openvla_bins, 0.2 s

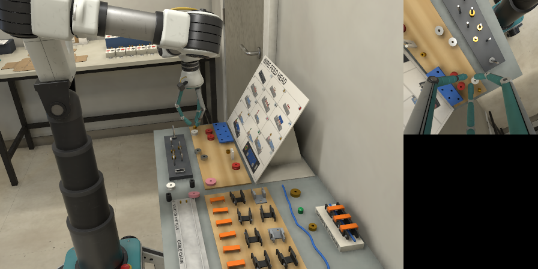R -27 -46 1407, 6 87 49, -60 -36 72, 19, tips 0 -16 200, 14 8 200, -14 8 200. Camera 715, -5 -87 -49

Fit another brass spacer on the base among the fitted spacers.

129 119 152 127 102 114 38 128 128 128 128 128 128 128 128 128
